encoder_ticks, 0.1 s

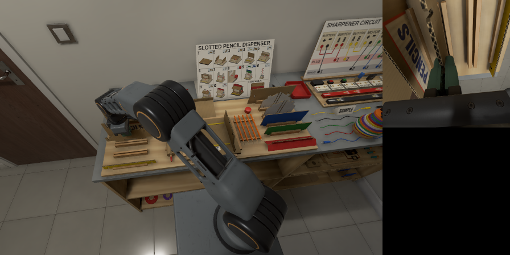R joints -43 49 78 0 53 132, 465 375 119, 0 0 -100, -100 -1 0, 3. Torso joints 586. Base. Head -8 55. Camera 11 157 753, 57 -8 -82, -14 -99 0
1561,2604,2932,2047,2653,3553,3,586,0,0,2048,1956,2673

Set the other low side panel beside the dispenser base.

1582,2538,2995,2050,2650,3451,0,585,0,0,2048,1955,2673
